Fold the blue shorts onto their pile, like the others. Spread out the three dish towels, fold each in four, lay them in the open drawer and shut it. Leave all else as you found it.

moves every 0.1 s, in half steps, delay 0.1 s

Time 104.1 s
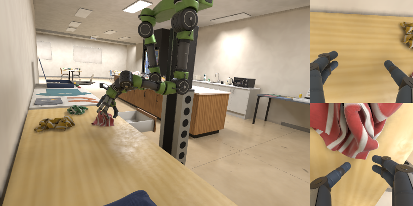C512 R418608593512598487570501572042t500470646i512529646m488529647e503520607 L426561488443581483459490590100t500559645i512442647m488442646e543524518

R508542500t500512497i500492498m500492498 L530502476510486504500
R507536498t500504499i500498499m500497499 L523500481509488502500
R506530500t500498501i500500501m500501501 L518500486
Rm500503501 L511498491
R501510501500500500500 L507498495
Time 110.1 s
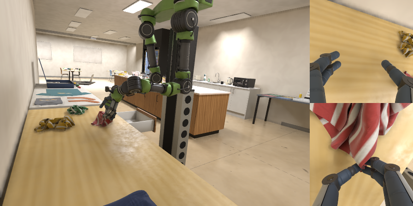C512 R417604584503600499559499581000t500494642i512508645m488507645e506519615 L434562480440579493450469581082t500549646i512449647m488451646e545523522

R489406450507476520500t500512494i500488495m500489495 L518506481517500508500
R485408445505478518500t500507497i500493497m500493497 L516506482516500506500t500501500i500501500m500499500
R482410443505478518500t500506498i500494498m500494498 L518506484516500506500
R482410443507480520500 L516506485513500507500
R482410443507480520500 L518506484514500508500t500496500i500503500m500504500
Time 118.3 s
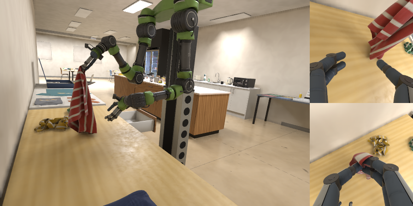C512 R390506523439579492487500599000t500495643i512508646m488507646e464521592 L435571500424564512484463592065t500541646i512459647m488459647e550523524

L471502558461520513500t500499500i500501500m500501500
L471504558461520513500t500500499
L471504558462518512500t500501500i500501500
L475502551466516510500
L479500541473514508500
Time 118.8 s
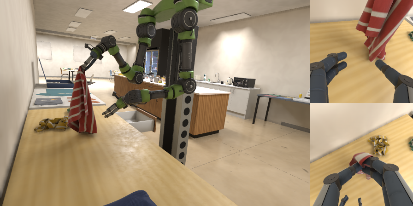C512 R390506523439579492487500599000t500495643i512508646m488507646e464521592 L430572511420560506499488599061t500539645i512461647m488461647e552522522

Lt500499500
L493498513
hold
hold
hold
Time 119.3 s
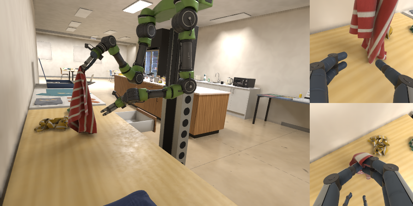C512 R390506523439579492487500599000t500495643i512508646m488507646e464521592 L427572516418557504505500600060t500539645i512462647m488461647e552523520

L501498499501494496500t500499500i500501500m500501500
L498496493504488490500
L497494486508480480500t500496500i500503500m500503500
L493492480510474474500t500499500i500501500m500501500
L493492478513470468500m500501500
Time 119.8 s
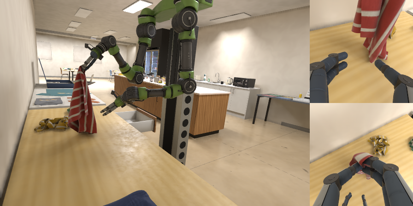C512 R390506523439579492487500599000t500495643i512508646m488507646e464521592 L426572514422562500498497600057t500537645i512463647m488463647e552523520

L493492475514468467500i500501500m500501500
L493490475514468467500
L492490473514466467500t500499500
L490490475514466467500m500501500
L490492475514466467500
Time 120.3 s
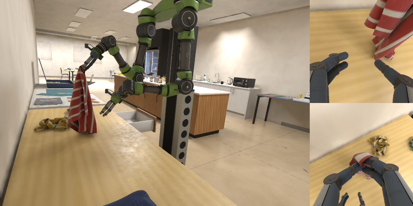C512 R390506523439579492487500599000t500495643i512508646m488507646e464521592 L425571509441580491473491596056t500537645i512464647m488464647e546523518

L490492475514466467500t500496500i500504500m500503500
L492492473514466467500t500499500i500501500m500501500
L492492473514466467500i500501500m500501500
L492490473514468467500m500501500
L490490472514468467500
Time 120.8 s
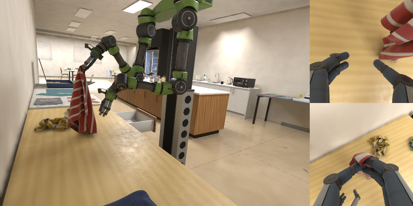C512 R390506523439579492487500599000t500495643i512508646m488507646e464521592 L423570504460591488452490587052t500535645i512466647m488465647e538524516

L490490472513468465500t500499500i500501500
L490492472513466465500m500501500
L492492473514466467500
L488492478517468470500t500496499i500504499m500504499
L485492484521468474500t500499500i500501500m500501500
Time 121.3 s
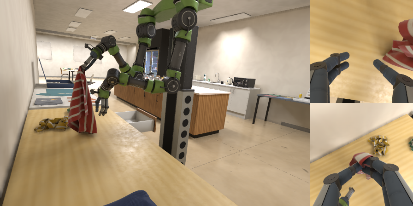C512 R389506523439579492487500599000t500495643i512508646m488507646e464521592 L421569498487599492431497572049t500534645i512467647m488467646e524523512

L480494490527470479500t500496500i500503500m500503500
L476496497532470483500t500500501i500501500m500500501
L473496500535472486500i500501500
L472496504536472487500t500501500m500501500
L470496503538472488500m500501500
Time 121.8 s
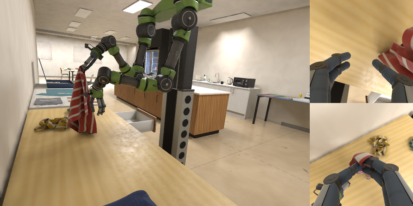C512 R389506523439579492487500599000t500495643i512508646m488507646e464521592 L417568497499600509419494558047t500532646i512469647m488468647e515521509

L470496503538470488500
L472498504538470488500
L472496504538470488500t500499500i500501500m500501500
L471498506539470490500
L471498506539472490500
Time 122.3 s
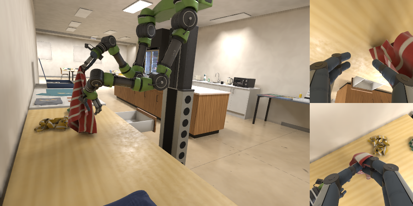C512 R389506523439579492487500599000t500495643i512508646m488507646e464521592 L411568498503594535408489538045t500532645i512469647m488469647e507518504

L472498504538472488500t500499500
L472498504538472488500m500501500
L472496504536470490500t500496499i500503499m500504499
L473498505536470490500t500499500i500501500m500501500
L473498505536470490500t500496499i500503499m500503499
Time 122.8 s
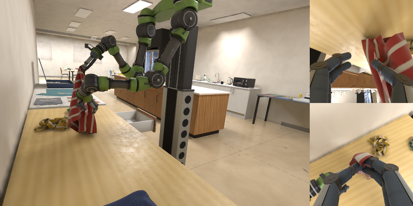C512 R389506523439579492487500599000t500495643i512508646m488507646e464521592 L405568500501581558402490516041t500530645i512471646m488471647e501515500

L473500505538470488500t500500501i500499500m500501500
L472498504538470488500i500500501m500500501
L475500504536472490500i500500501m500499501
L479498505532476492500
L483498504525480493500
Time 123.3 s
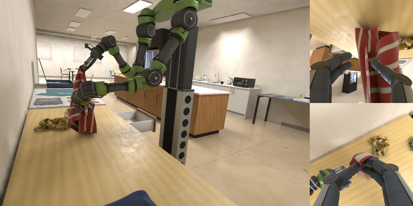C512 R389506523439579492487500599000t500495643i512508646m488507646e464521593 L399567501493563578400497493041t500529646i512472647m488472647e496511496

L490498505
hold
L500498503503498500500
hold
hold
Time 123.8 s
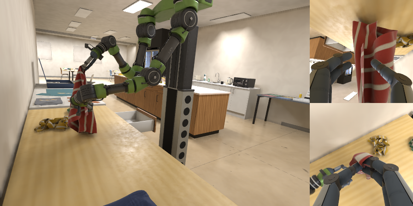C512 R390506523439579492487500599000t500495643i512508646m488507646e464521593 L397567502490557581401500488040t500529646i512472647m488472647e495511495

hold
L500504508m500501500
L499510518t500499500i500501500
L497520530
L497526538i500501500m500501500
L496530545
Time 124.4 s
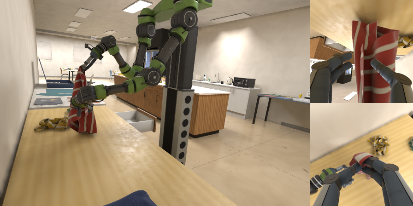C512 R390506523439579492487500599000t500495643i512508646m488507646e464521593 L397569504490557581401500488039t500529646i512472647m488472647e495511496

L495532547t500499500i500501500
L495534550
L495534547
L498530541
L497522533
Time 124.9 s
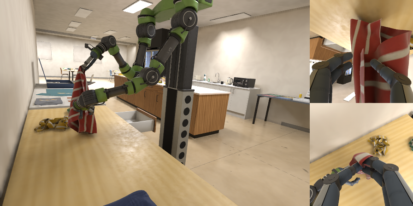C512 R389506523439579492487500599000t500495643i512508646m488507646e464521592 L395577514490557581401500488037t500528646i512473647m488473647e493511499

L500514521
hold
hold
hold
hold
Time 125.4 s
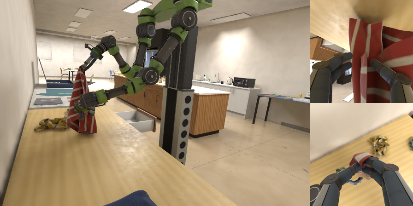C512 R389506523439579492487500599000t500495643i512508646m488507646e464521592 L395578517490557581401500488037t500528646i512473647m488473647e493511500

hold
hold
hold
hold
hold
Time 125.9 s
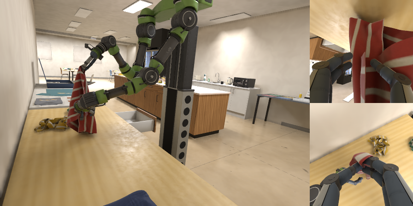C512 R389506523439579492487500599000t500495643i512508646m488507646e464521592 L395579517490557581401500488037t500528646i512473647m488473647e493511500

hold
Lt500497499i500502499m500503499
Lt500489497i500507498m500508498
Lt500496499i500503500m500503499
Lt500490497i500508498m500508498
Lt500502501i500499501m500499501
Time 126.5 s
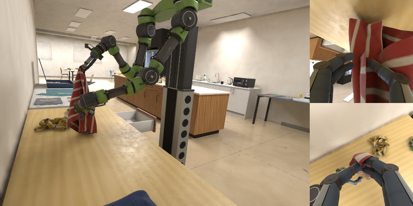C512 R389506523439579492487500599000t500495643i512508646m488507646e464521592 L395579517490557581401500488026t500521644i512478646m488478646e493511500

L500498500t500494499i500504499m500505499
Lt500503502i500500501m500500501
Lt500496499i500504499m500504499
Lt500503501i500500501m500499501
Lt500503501i500499501
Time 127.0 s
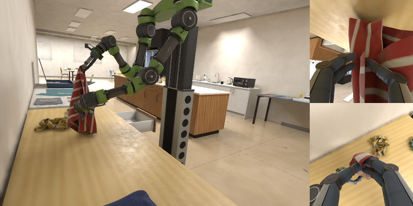C512 R389506523439579492487500599000t500495643i512508646m488507646e464521592 L395578517490557581401500488019t500518644i512481645m488482646e492510500

Lt500502501
Lt500494499i500504499m500504499
L501498501t500498500i500503500m500503500
Lt500494498i500506499m500506499
Lt500501501i500500501m500500501
Lt500495499i500504499m500504499
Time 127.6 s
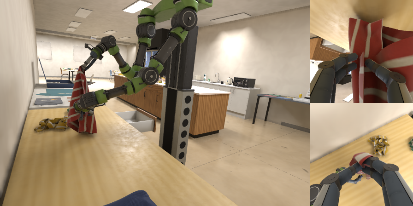C512 R389506523439579492487500599000t500495643i512508646m488507646e464521592 L395578517490557581401500488014t500516644i512484646m488484646e492510500

Lt500500502i500502501m500501501
Lt500496499i500504499m500504499
Lt500489496i500510497m500510497
L501498501t500501500i500499500m500500501
Lt500499502i500502501m500502501
Lm500501502
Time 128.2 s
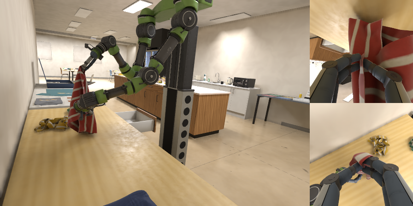C512 R390506523439579492487500599000t500495643i512508646m488507646e464521592 L395578517490557581401500488000t500508643i512491645m488491645e492510500

Lt500498501i500503501m500504500
Lt500496500i500504500m500505500
Lt500495500i500504500m500505500
Lt500495500i500505500m500505500
Lt500495500i500505500m500506500
